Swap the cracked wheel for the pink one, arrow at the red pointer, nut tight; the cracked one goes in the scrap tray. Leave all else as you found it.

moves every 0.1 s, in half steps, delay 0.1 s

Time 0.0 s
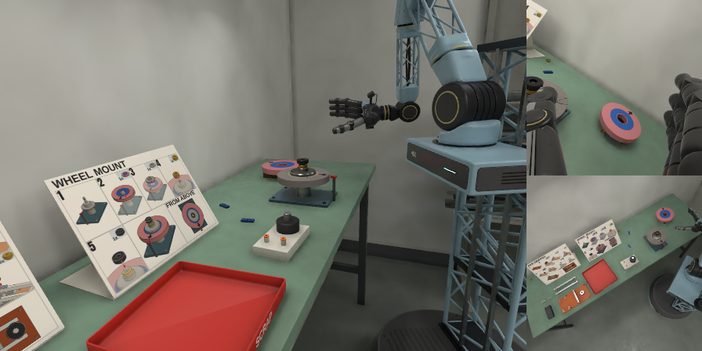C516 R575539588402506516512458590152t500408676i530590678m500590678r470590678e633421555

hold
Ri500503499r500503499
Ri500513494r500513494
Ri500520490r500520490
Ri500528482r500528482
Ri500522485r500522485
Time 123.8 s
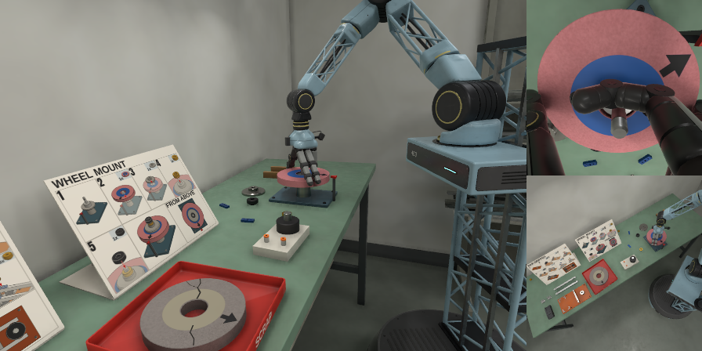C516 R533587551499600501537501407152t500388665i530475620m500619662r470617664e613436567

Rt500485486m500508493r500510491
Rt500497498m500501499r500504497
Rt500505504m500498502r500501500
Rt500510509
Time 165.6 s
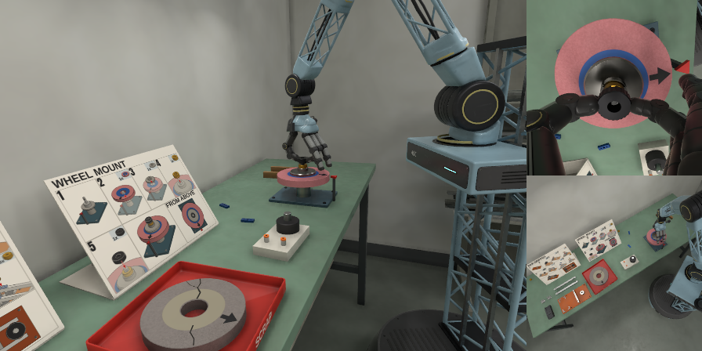C516 R534573550500600500571500430035t500469657i530595676m500528660r470600675e584415495

R500502498502526498500e464520443
hold
hold
hold
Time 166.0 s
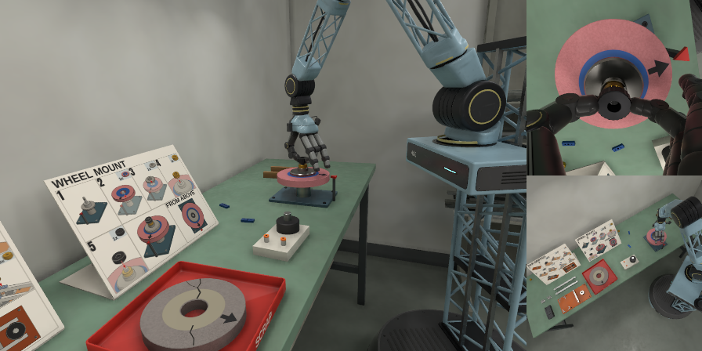C516 R534573550500600501560500420035t500469657i530595676m500528660r470600675e578419485

R500498500500500500500
hold
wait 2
R500502498500498500500t500511496m500483493
R500502498500496500500t500503499m500495499e496502491
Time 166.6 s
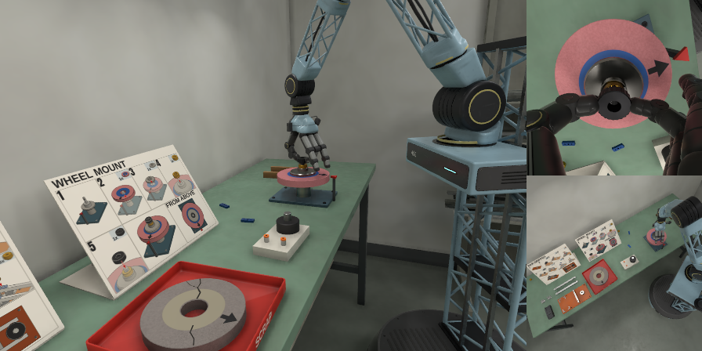C516 R534573550500600500560500420035t500469657i530595676m500528660r470600675e578419485

R500502498500496500500t500499500m500500501e496504491
R501502496500492500500e499502496
R500502498500474500500t500499500m500501500
R502502498500452500500
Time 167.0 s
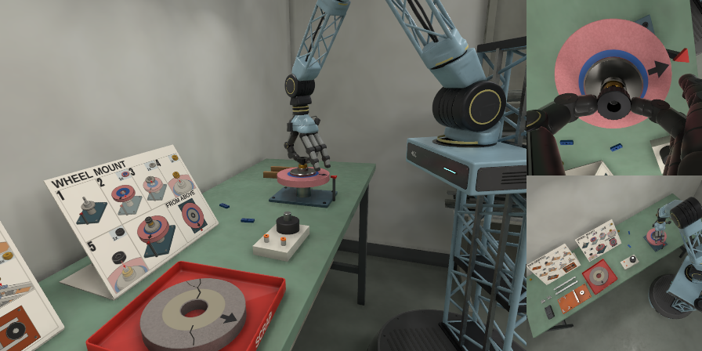C516 R534573550500600500563500422039t500467657i530595676m500530661r470600675e578419484

R502502500500426500500t500497500m500503499
R502500500500408500500t500493505i500512494m500508503r500510494
R502500500498398500500t500491507i500517491m500510506r500517489
R500500500498396500500i500521487m500507506r500518487
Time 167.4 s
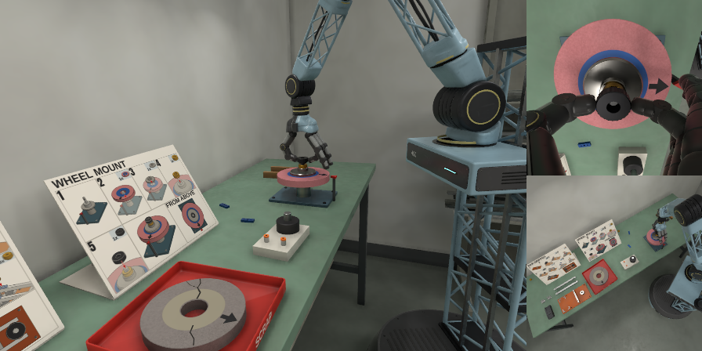C516 R534574550500600501591500459045t500464658i530597676m500533661r470601674e581417489

R500500502498396502500t500497503i500518487m500502503r500515489
R500500502500396502500t500500501r500510492
R500498502500396502500i500509493r500506495
R500498500498396500500t500501499
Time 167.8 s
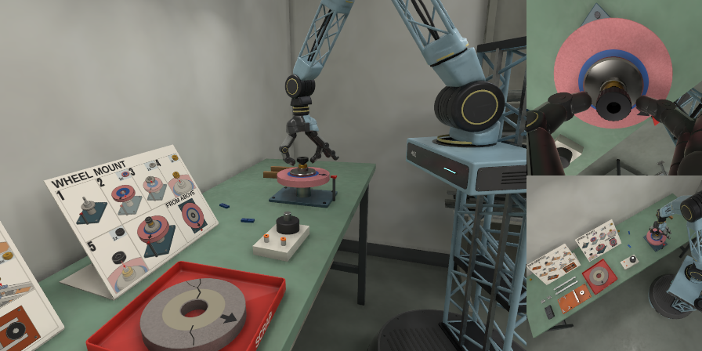C516 R534574550500600501595500532058t500458665i530619661m500539666r470622660e585415497

R500500500498398500500r500501499
R498500502498398500500t500501499r500503497e520494537
R500498500500398500500r500504496
R500498502500396500500
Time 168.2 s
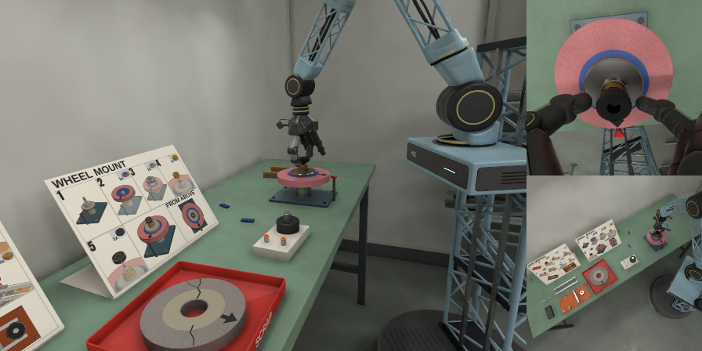C516 R534574550500600501548499588057t500459664i530624657m500539666r470622660e589414504

R498500500498396500500r500504496
R498500500498398500500
R498500500498398500500
R500500498498398500500
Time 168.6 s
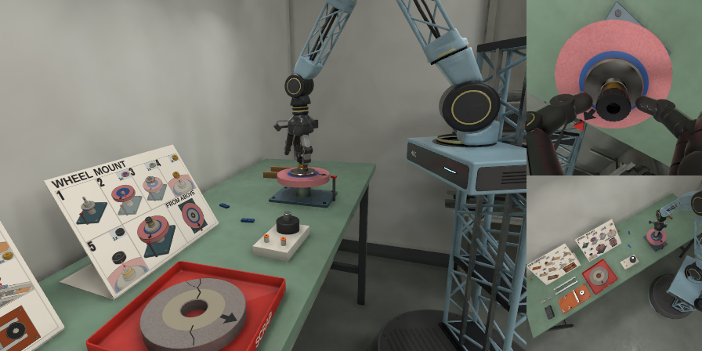C516 R534573551500600501476499597056t500459664i530624657m500539666r470622660e593413510

R498500498498396500500
R500500500498396500500
R500498500498398500500
R500500498498398500500e521502535
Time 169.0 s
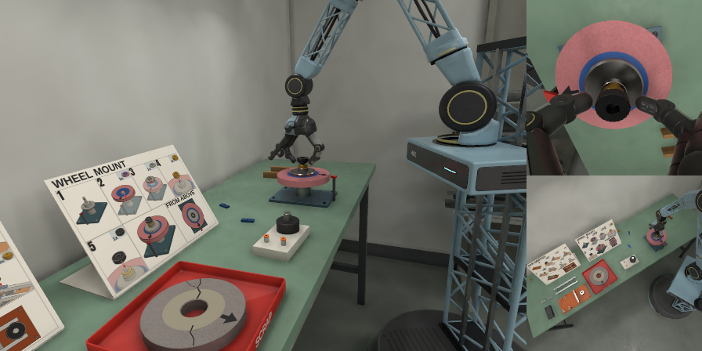C516 R534573550500600501416500555056t500459664i530624657m500539666r470622660e596413515

R500500498498398500500
R500500498498396500500
R500498498498396500500
R500500498498398500500
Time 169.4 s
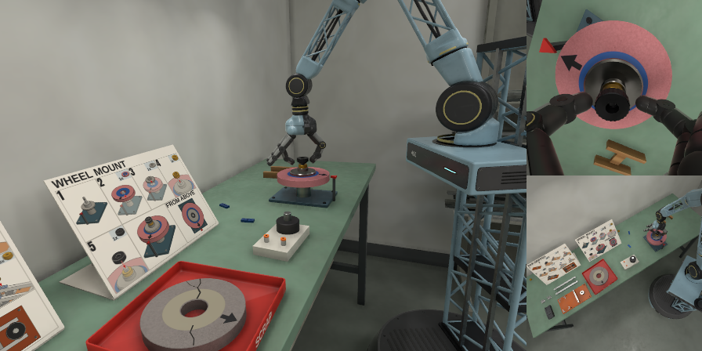C516 R534573550500600501401500484056t500459664i530624657m500539666r470622660e600414522

R502500498498398500500
R500500498498398502500
R500500498500396502500
R502500500500396500500
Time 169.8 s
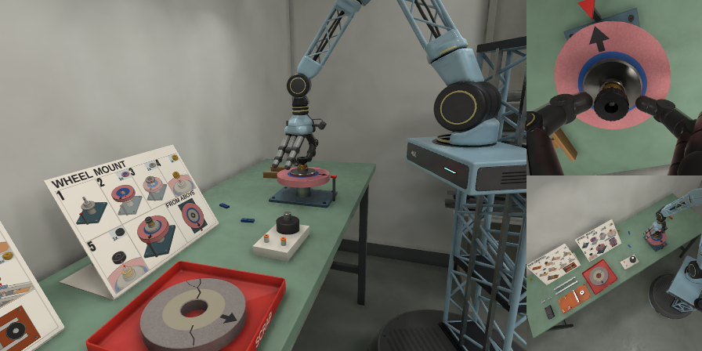C516 R534573549500600500438500422056t500459664i530624657m500539666r470622660e604415528

R502500500500398500500e523510542
R502500500498398500500
R502498500498398500500
R500500500498396500500
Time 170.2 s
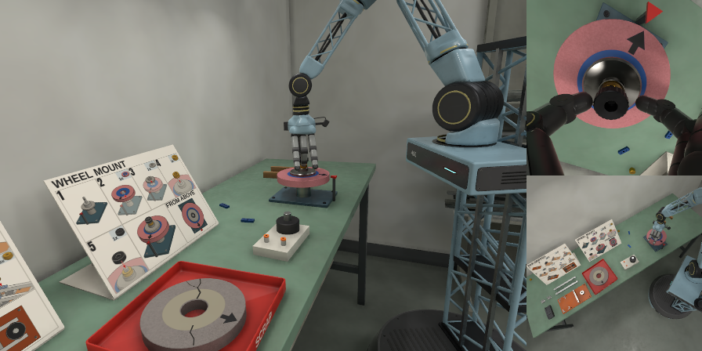C516 R534573549500600501507501400056t500459664i530624657m500539666r470622660e609416537

R500500500500396500500
R502500500500398500500
R502500500500400500500
R502500500498412500500
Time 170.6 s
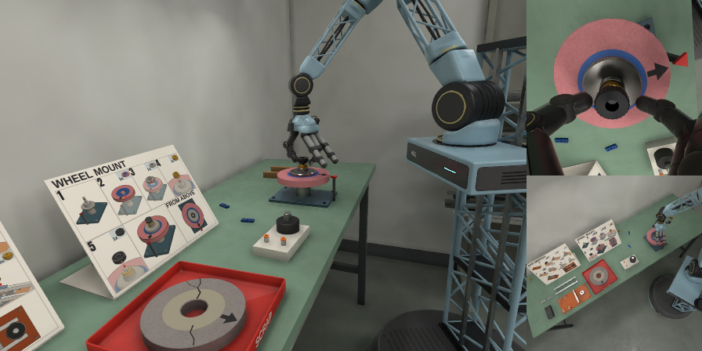C516 R534573549500600501573501431056t500459664i530624657m500539666r470622660e613419545

R502500502498430500500
R500500502500460500500
R500500500500484500500
R498500498500498500500
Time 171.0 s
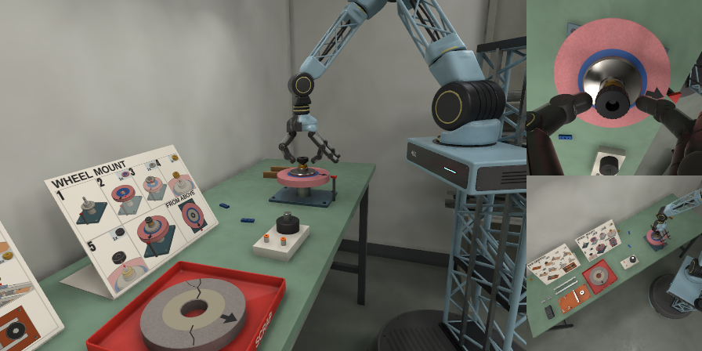C516 R535573550500600501597500475056t500459664i530624657m500539666r470622660e617423552

hold
Rt500501499m500499499r500503497
R500498500500502500500t500504494m500495494
Rt500508494m500492494
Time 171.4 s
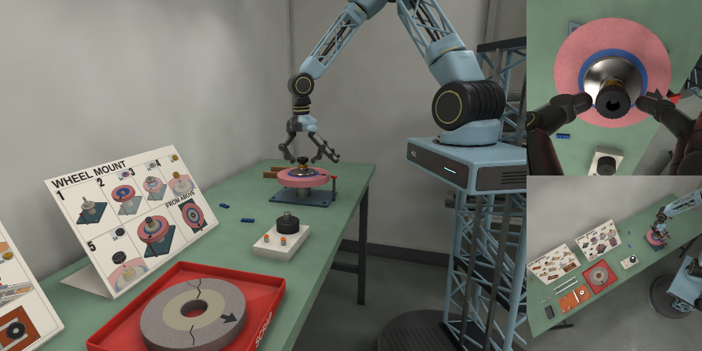C516 R535573550500600501597500476056t500459664i530624657m500539666r470622660e617423552

R500500500500504500500t500510495m500490495
R500500498500504500500t500509498m500490498
R500500498500504500500t500499503m500494499
R502500500500504500500t500495504m500497499
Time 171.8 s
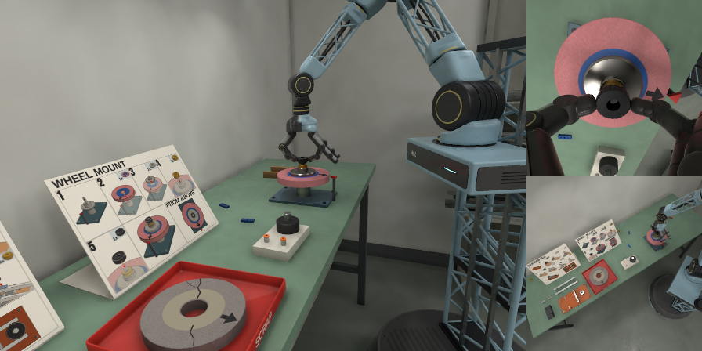C516 R534573550500600500597500474039t500467658i530624657m500529660r470621661e616423552

R502498500500520500500t500503501i500497502m500488495r500501499
R500500500500542500500t500513496i500494505m500479489r500498502
R498500498502570500500t500517494i500493506m500475486r500494505
R497500497502590500500i500492506m500477487r500493506
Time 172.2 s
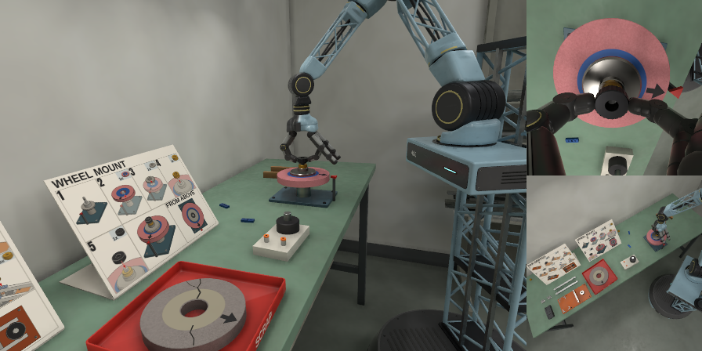C516 R535573550500600500592500460037t500465661i530621660m500526660r470619662e616422550

R497498497502602500500t500518490i500492506m500472487r500492506
R498498498500604500500i500492506r500494505
R498498500500604500500i500492505m500473487r500495504
R498498500500602500500t500517490i500492505m500474487r500497502
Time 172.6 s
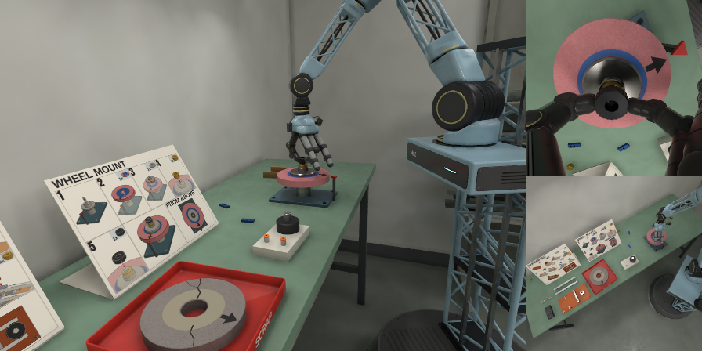C516 R534573549500600501546501411036t500466660i530613667m500525659r470611668e611418540

R498498500502602500500t500518490i500492505m500473487
R500498500502604500500i500492505r500499500e483490465
R500496500502604500500r500498501
R502496500502604500500i500496502m500474487r500497502
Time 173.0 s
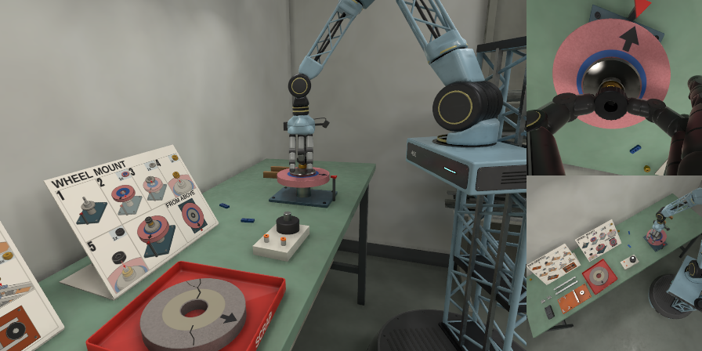C516 R534573549500600500474500403036t500465660i530603673m500524659r470608670e606416533

R502498500502602498500i500499500r500495503
R502498498500602498500
R502498498500604500500i500498500r500498501
R504498499502604500500i500497501r500499500
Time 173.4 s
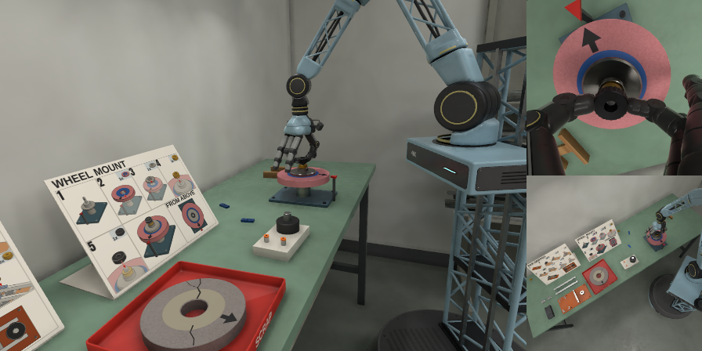C516 R533573550500600500416500446036t500465660i530599675m500524659r470603673e602414526

R505498497502604498500i500496502r500499500
R505498497502602498500i500497501r500498501
R503498497502602498500r500496502
R503498495500604498500
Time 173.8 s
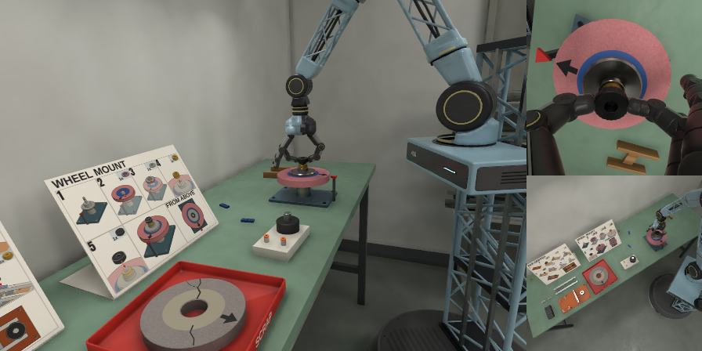C516 R533574551499600500402499517036t500465659i530596676m500524659r470601673e599414520

R503498495500604498500
R503498495500604498500
R503498495502602498500t500518491m500473486r500498501
R501498494500602498500e486500472
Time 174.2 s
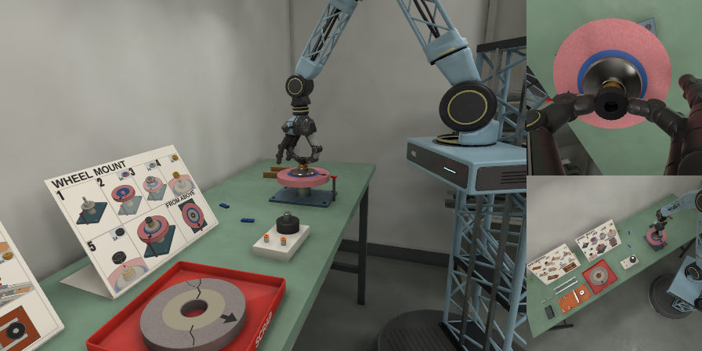C516 R534574551499600500439499579036t500466659i530594676m500525659r470598675e595413513

R502498492500602498500
R502498492500604500500
R500498492500604500500
R499498494500604500500
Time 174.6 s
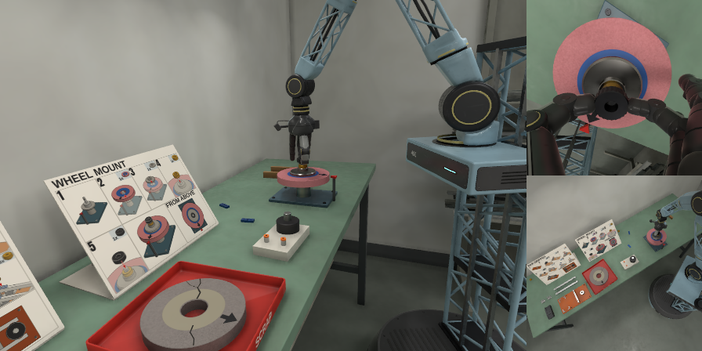C516 R534574551500600501508500600036t500466659i530594676m500525659r470597676e592414508

R497498493500602498500
R497498493500602498500
R497498493500602500500
R497498495502604500500
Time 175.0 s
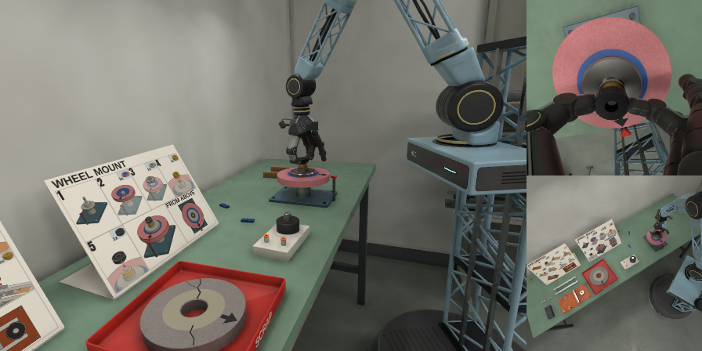C516 R535574551500600500573500568036t500466659i530594676m500525659r470597676e588414501

R497498495502604500500e481506467
R495498495500602500500
R495498497500602500500
R495498497502604500500
